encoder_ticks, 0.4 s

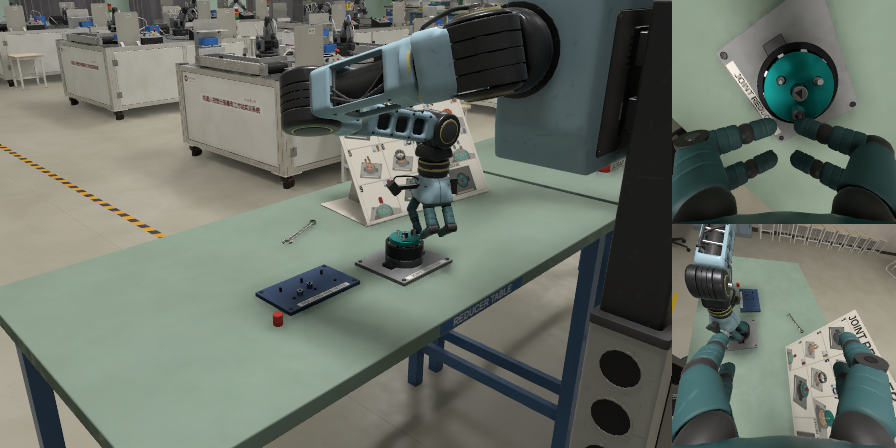R joints 0 65 18 126 -69 74 -141, 418 -219 345, 30 76 -57, 95 -22 21, 112, tips 19 -66 131, 19 66 131, -19 66 131, -19 -66 131. L joints 74 16 -107 110 68 -76 -112, 316 -8 55, 0 0 -100, 86 -51 0, 14, tips 19 16 110, 19 -14 109, -19 -14 109, -19 14 109. Torso joints 774. Base. Camera -345 885 525, 67 -64 -37, -70 -72 -1
2050,2787,2251,3476,1264,2886,443,112,19,-66,131,19,66,131,-19,66,131,-19,-66,131,2891,2235,835,3295,2819,1182,770,14,19,16,110,19,-14,109,-19,-14,109,-19,14,109,774,0,0,2048

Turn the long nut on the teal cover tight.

2054,2788,2247,3475,1265,2885,442,112,19,-66,131,19,66,131,-19,66,131,-19,-66,131,2892,2219,849,3234,2840,1188,722,13,19,14,109,19,-15,109,-19,-13,108,-19,14,109,774,0,0,2048
